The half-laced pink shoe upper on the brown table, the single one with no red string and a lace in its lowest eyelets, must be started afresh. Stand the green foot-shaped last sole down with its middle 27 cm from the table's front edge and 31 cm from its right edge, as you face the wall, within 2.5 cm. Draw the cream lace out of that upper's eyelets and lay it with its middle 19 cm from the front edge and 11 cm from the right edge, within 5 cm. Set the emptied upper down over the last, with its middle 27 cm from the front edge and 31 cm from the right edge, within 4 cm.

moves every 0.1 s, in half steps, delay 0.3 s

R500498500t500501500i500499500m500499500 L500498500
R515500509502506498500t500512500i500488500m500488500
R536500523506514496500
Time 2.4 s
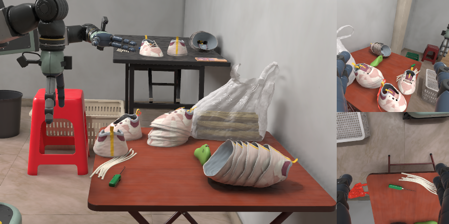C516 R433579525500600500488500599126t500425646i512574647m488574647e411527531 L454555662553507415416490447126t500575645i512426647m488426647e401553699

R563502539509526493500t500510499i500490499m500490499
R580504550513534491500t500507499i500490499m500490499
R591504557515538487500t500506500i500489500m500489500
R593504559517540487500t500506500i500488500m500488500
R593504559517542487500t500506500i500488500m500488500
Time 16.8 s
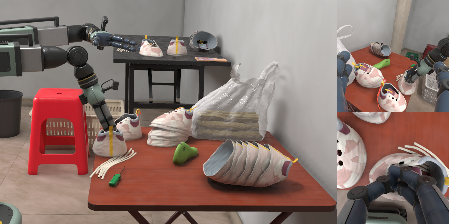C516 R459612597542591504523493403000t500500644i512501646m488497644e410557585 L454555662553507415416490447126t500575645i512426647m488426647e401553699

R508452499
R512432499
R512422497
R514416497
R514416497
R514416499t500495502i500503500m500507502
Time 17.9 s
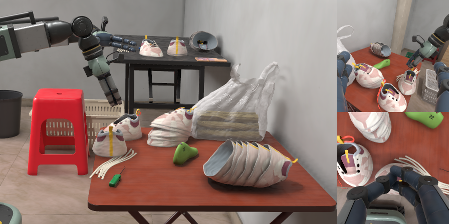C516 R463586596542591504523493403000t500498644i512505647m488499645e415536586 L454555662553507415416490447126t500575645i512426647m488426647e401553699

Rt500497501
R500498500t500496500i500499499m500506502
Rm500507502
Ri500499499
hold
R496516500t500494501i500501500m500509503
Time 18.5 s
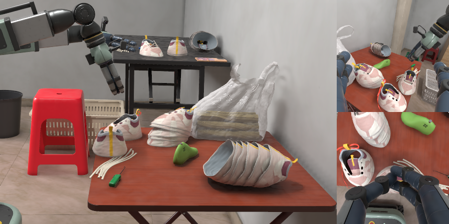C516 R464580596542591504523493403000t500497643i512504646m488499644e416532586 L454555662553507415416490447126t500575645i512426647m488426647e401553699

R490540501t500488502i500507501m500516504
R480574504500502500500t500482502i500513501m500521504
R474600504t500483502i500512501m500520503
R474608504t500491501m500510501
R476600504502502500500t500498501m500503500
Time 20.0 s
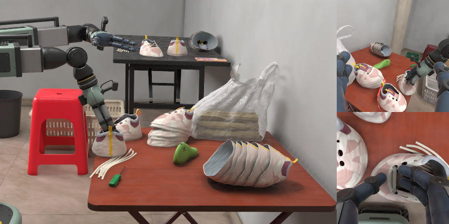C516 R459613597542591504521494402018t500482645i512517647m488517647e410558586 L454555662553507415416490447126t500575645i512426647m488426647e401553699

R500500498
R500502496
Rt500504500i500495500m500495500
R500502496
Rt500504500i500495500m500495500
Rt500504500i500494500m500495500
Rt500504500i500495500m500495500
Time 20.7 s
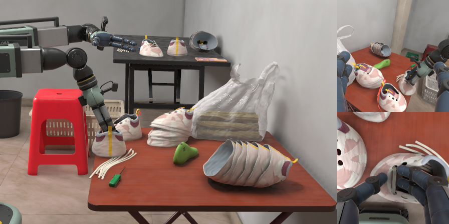C516 R459613597542591504521494403010t500485645i512512647m488512647e410558586 L454555662553507415416490447126t500575645i512426647m488426647e401553699

Rt500504501i500495500m500495500
Rt500504501i500494500m500495500
Rt500505500i500495500m500495500
Rt500506500i500495500m500494500
Rt500506499
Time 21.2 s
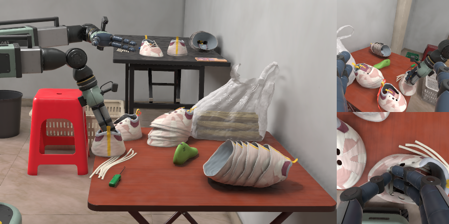C516 R459613597542591504521494402000t500491646i512505647m488506647e410558586 L454555662553507415416490447126t500575645i512426647m488426647e401553699

Ri500498499m500497499
Rt500511494i500491495m500490495
Rt500519490i500485492m500484492
Rt500523487i500482491m500480490
Rt500521488i500483491m500482490
Rt500518489
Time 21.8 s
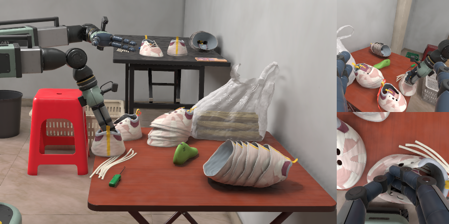C516 R459613597542591504521494402000t500495646i512501647m488503647e410558586 L454555662553507415416490447126t500575645i512426647m488426647e401553699

R500498500
R502482500
R506462500
R510438497
R512424497
R514416497
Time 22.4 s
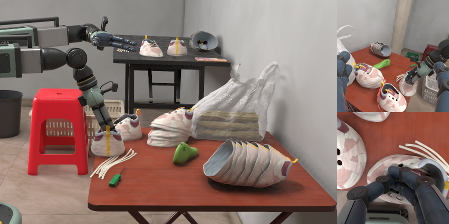C516 R459612597542591504521494403000t500498644i512500646m488500646e410557586 L454555662553507415416490447126t500575645i512426647m488426647e401553699

R514414499
R514412499
R514412499
R512418499
R512430499
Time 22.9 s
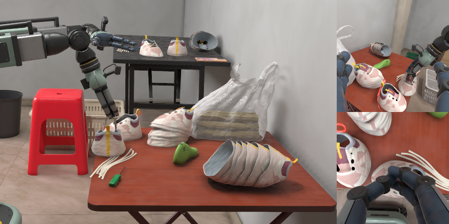C516 R461596596542591504521494402000t500498644i512500646m488499646e413543586 L454555662553507415416490447126t500575645i512426647m488426647e401553699

R508450497
hold
hold
hold
R500498500
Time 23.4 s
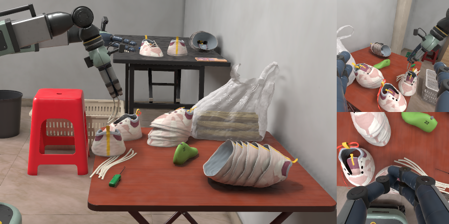C516 R464581596542591504521494403000t500498644i512500646m488499646e415532586 L454555662553507415416490447126t500575645i512426647m488426647e401553699

hold
hold
hold
hold
hold
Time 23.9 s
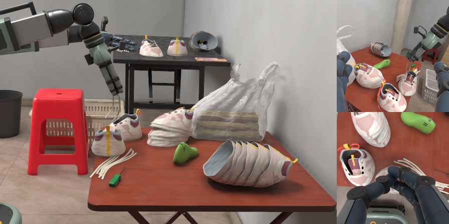C516 R464581596542591504521494402000t500498644i512500646m488499646e415532586 L454555662553507415416490447126t500575645i512426647m488426647e401553699

hold
hold
hold
hold
hold
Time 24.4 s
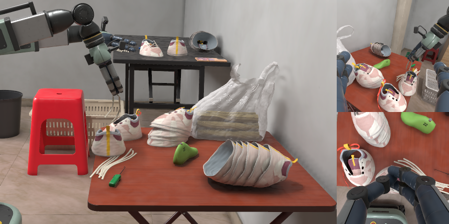C516 R464580596542591504521494403000t500498644i512500646m488499646e415532586 L454555662553507415416490447126t500575645i512426647m488426647e401553699

hold
hold
hold
hold
R516498477500506498500
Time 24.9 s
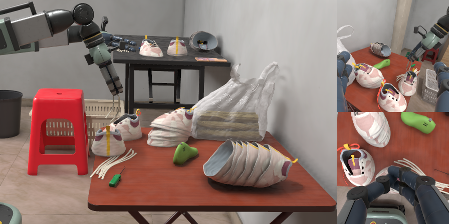C516 R464581596542591504521494402000t500498644i512500646m488499646e415532586 L454555662553507415416490447126t500575645i512426647m488426647e401553699

R532498449502510498500
R554500419504518496500
R564506401504522496500
R570520394504524494500
R570540394504524494500
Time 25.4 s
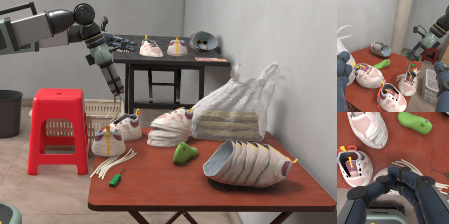C516 R467580592543590503518494402000t500498644i512500646m488499646e419532581 L454555662553507415416490447126t500575645i512426647m488426647e401553699

R566560400504524494500
R561578407504524494500
R557586411504524494500
R555588413504522494500
R554580417504518494500
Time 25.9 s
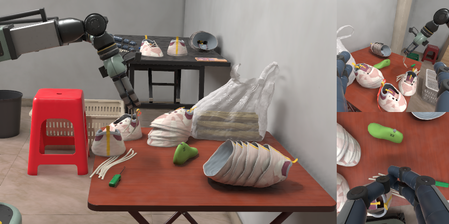C516 R481588570546589498500497400000t500499644i512500646m488499646e430540567 L454555662553507415416490447126t500575645i512426647m488426647e401553699

R552570420502512496500
R550560422502508496500
R550552424
R550548424
R550546424
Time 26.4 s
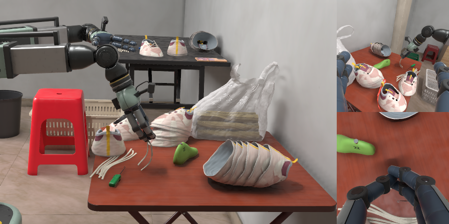C516 R493605552549587493487500401000t500499644i512500646m488499646e439555554 L454555662553507415416490447126t500575645i512426647m488426647e401553699

R550546422
R550544424
R547540432
R539532441
R523522462
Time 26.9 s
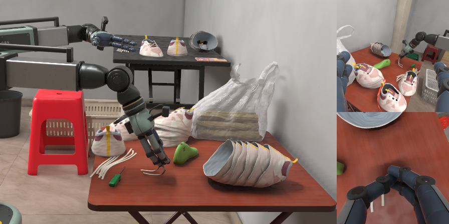C516 R504616535549587493486500401000t500499644i512500646m488499646e450563541 L454555662553507415416490447126t500575645i512426647m488426647e401553699

R511510481
hold
hold
R500498500500502500500
hold
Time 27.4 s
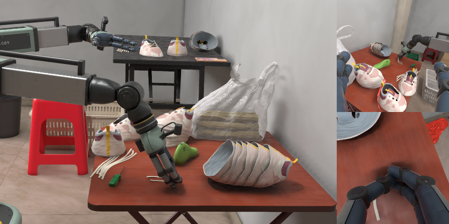C516 R510622526550587493486500401000t500499644i512500646m488499646e455567534 L454555662553507415416490447126t500575645i512426647m488426647e401553699

hold
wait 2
R495498486
R492498473i500484491m500486492
R492498473t500509494i500492495m500494496
Rt500492499i500508499m500510499
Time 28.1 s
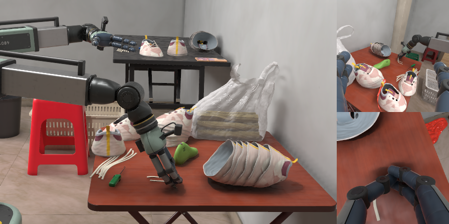C516 R510622526549587493485500401000t500499644i512500646m488499646e455567534 L454555662553507415416490447126t500575645i512426647m488426647e401553699

Rt500482501i500517500m500521501
Rt500479502i500515500m500522502
Rt500485502i500515501
Rt500494501i500508501
Rm500502500
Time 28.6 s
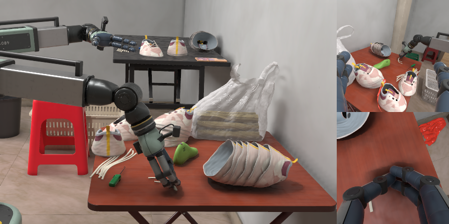C516 R509622522549587493485500401006t500488644i512510646m488511646e454567531 L454555662553507415416490447126t500575645i512426647m488426647e401553699

R500494500500498500500t500494500i500507500m500506500
R496470500498490500500t500483500i500518500m500517500
R490438501496480498500
R484404501496468496500
R478386502496460496500
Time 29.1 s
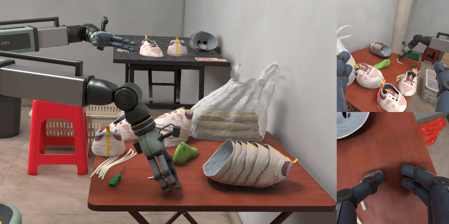C516 R509621522549587493486500401032t500475646i512523647m488524647e454567531 L454555662553507415416490447126t500575645i512426647m488426647e401553699

R475384508494456496500
R469396518494454496500t500494500i500506500m500506500
R462418531494454496500t500484500i500516500m500517500
R457438542494454496500t500485500i500515500
R452458552494454496500
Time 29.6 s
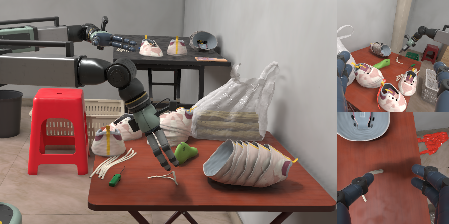C516 R505601523552585502511496401060t500461645i512538647m488538647e449549527 L454555662553507415416490447126t500575645i512426647m488426647e401553699

R449472560494454496500
R445484565494454496500m500501500
R445492567494454498500
R445494569494452498500
R445494569494452498500
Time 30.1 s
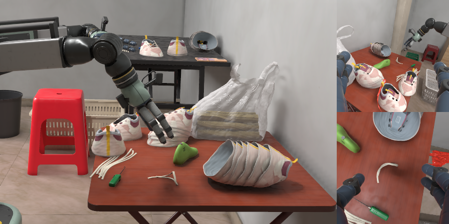C516 R496590534551584516543490410091t500445646i512553647m488554647e439542530 L454555662553507415416490447126t500575645i512426647m488426647e401553699

R445494569494454496500
R445496569496454496500
R445496569494454496500
R445496567494452496500
R445494567494454498500
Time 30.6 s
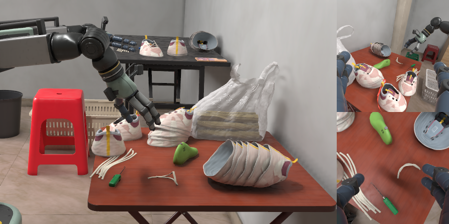C516 R484589549546585528570485431091t500445646i512553647m488554647e431542536 L454555662553507415416490447126t500575645i512426647m488426647e401553699

R445494569494454498500
R445494569494454498500
R445496569494452496500
R445496571494452496500
R445496571494454496500
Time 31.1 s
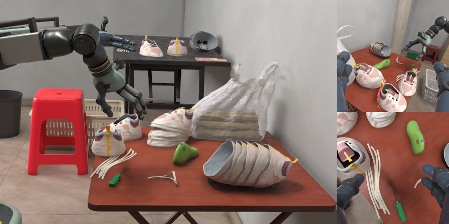C516 R472588563536585538589480459091t500445646i512553647m488554647e425541544 L454555662553507415416490447126t500575645i512426647m488426647e401553699

R449502568494454498500
R455510564494454498500
R472526548496456498500
R485538535496462498500
R495532518498474498500
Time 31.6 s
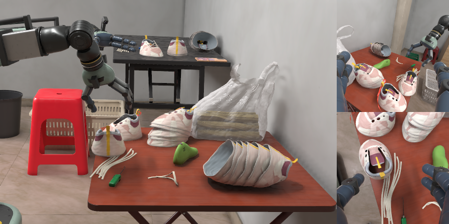C516 R460588578524587544597477493091t500445646i512553647m488554647e421541553 L454555662553507415416490447126t500575645i512426647m488426647e401553699

R499518508
R500504502
hold
hold
R500520506t500501500i500499500m500499500
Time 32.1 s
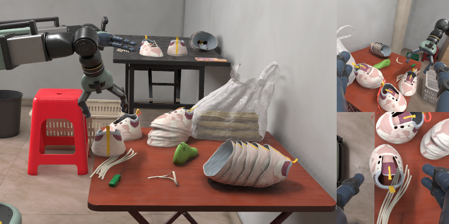C516 R457594584516587546596476514091t500445646i512553647m488554647e423545556 L454555662553507415416490447126t500575645i512426647m488426647e401553699

R503542512
R503566518500498500500
R504576520
R503574518500498500500
R503568518
R505558516
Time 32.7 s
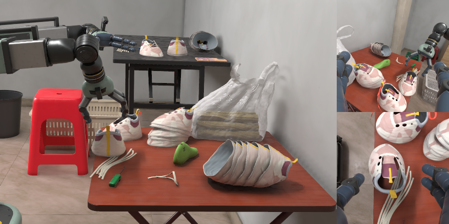C516 R458602587515587546596476515090t500446646i512553647m488553647e424552558 L454555662553507415416490447126t500575645i512426647m488426647e401553699

R503550514
R503532508
hold
hold
Rt500505500i500494500m500494500
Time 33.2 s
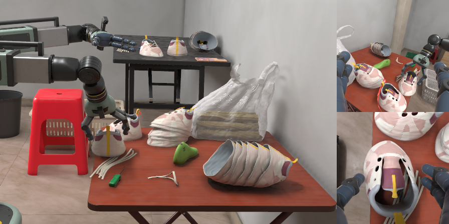C516 R459615590515587546596476515090t500446646i512553647m488553647e425562560 L454555662553507415416490447126t500575645i512426647m488426647e401553699

Rt500511500i500488500m500488500
Rt500511500i500489500m500488500
Rt500508500i500495500m500495500
Rt500497500m500499500
Rt500497500i500497500m500497500
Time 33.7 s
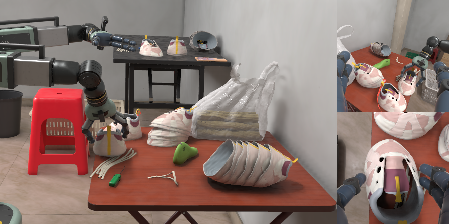C516 R459616590515587546596476515076t500453646i512545647m488546647e425562560 L454555662553507415416490447126t500575645i512426647m488426647e401553699

Rt500503500i500493500m500493500
Rt500508499i500491499m500491499
R500496500t500509499i500492499m500491499
R500480500t500508499i500492499m500492499
R500458500m500494500
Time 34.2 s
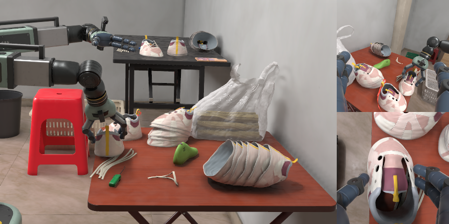C516 R459616590515587546596476515065t500456646i512537646m488539647e425562560 L454555662553507415416490447126t500575645i512426647m488426647e401553699

R500434500i500496500
R500420500t500502500m500497500
R500422500
R500434500
R500460500t500501500
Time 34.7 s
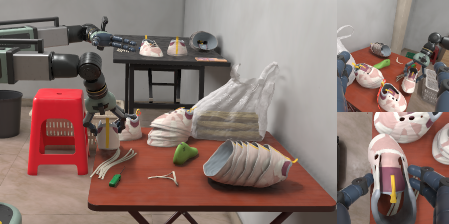C516 R459607590515587546596476515051t500462645i512530646m488531646e425555560 L454555662553507415416490447126t500575645i512426647m488426647e401553699

R500480500m500499500
Rt500500501
hold
hold
Ri500499501
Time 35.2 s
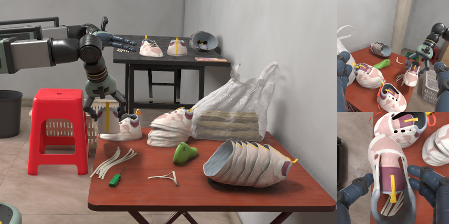C516 R459599590515587546596476515052t500462645i512530646m488531646e425548560 L454555662553507415416490447126t500575645i512426647m488426647e401553699

R516494497500504500500
R542488493500512500500
R575478486500522500500i500499500
R603472482500532500500
R623470478500538500500
R632474475500542498500
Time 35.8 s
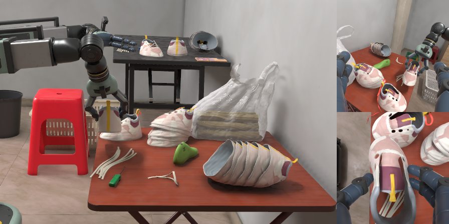C516 R462598590516587546596476512053t500461646i512530647m488531646e429547560 L454555662553507415416490447126t500575645i512426647m488426647e401553699

R634484475500542498500
R634496475500540498500
R635510477500538500500
R635520477500536498500
R623526480500534498500
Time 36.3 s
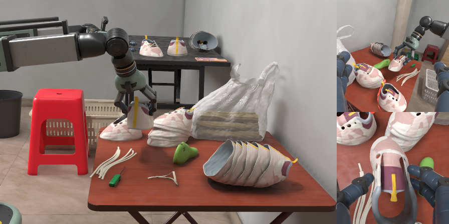C516 R489593585528587539596476485053t500461646i512530647m488531646e449543560 L454555662553507415416490447126t500575645i512426647m488426647e401553699

R601524484500528498500
R569518488500520498500
R538508493
hold
hold
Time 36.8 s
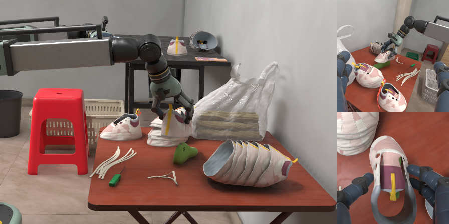C516 R515598580537588531589476462053t500461646i512530647m488531646e469547560 L454555662553507415416490447126t500575645i512426647m488426647e401553699

hold
hold
hold
R500516500
R500534500
R500550500
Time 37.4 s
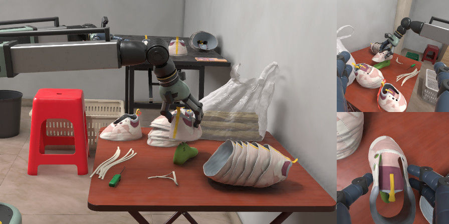C516 R518598580538587530588475459053t500461646i512530647m488531646e470547560 L454555662553507415416490447126t500575645i512426647m488426647e401553699

R500554500
R500556500
R498556500
R498552500
R498548500m500500501
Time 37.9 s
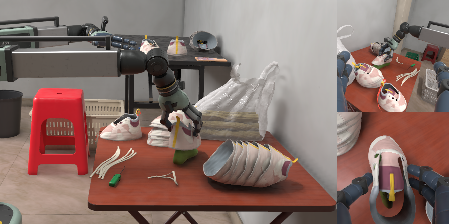C516 R518608580538587530588475459053t500461646i512530647m488531646e470556560 L454555662553507415416490447126t500575645i512426647m488426647e401553699

R500532500t500498500i500505500m500504501
Rt500491500i500514500m500513501
Rt500488500i500519500m500518500
Rt500489499i500517499m500516499
Rt500492499i500509499m500512498
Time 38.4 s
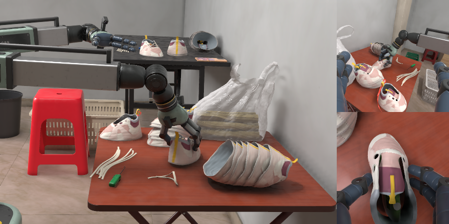C516 R518617580538587530588475459061t500458646i512536647m488536647e470563560 L454555662553507415416490447126t500575645i512426647m488426647e401553699

Rt500497500m500505499
Rt500500501i500501500m500501500
Rt500501500m500498500
Rt500501500
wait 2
R498476498
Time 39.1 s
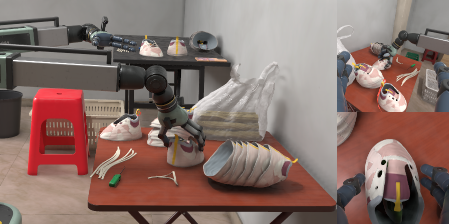C516 R518617580538587530588475459087t500448646i512551647m488551646e470563560 L454555662553507415416490447126t500575645i512426647m488426647e401553699

R496452496
R489422493
R483406489t500494500i500506500m500506500
R471396484t500493500i500507500m500507500
R458394481
R448398478
R446406478
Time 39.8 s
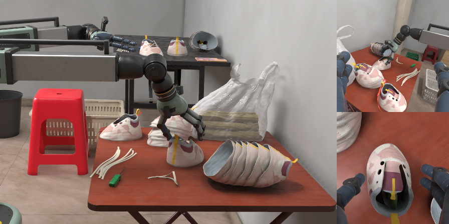C516 R516605579539587530588475459092t500445646i512554647m488554646e467551559 L454555662553507415416490447126t500575645i512426647m488426647e401553699

R452422480500500502500
R463440485
R477464490
hold
hold
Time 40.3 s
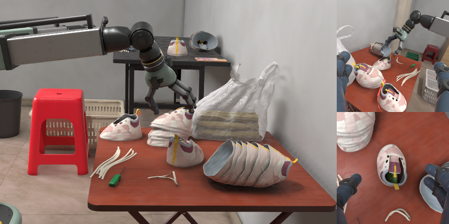C516 R506585574538587530588475459100t500441646i512558647m488558646e458535555 L454555662553507415416490447126t500575645i512426647m488426647e401553699

R500498500
hold
hold
hold
hold
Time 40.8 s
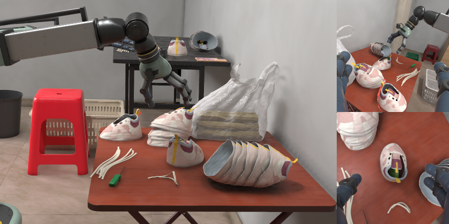C516 R504582573538587530588476459100t500441646i512558647m488558646e457533555 L454555662553507415416490447126t500575645i512426647m488426647e401553699

hold
hold
hold
hold
hold
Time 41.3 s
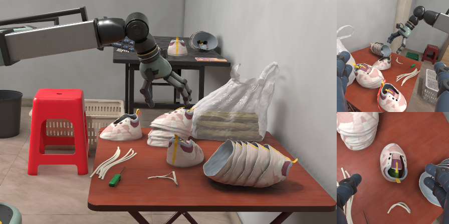C516 R504582573538587530588476459100t500441646i512558647m488558646e457534555 L454555662553507415416490447126t500575645i512426647m488426647e401553699

done
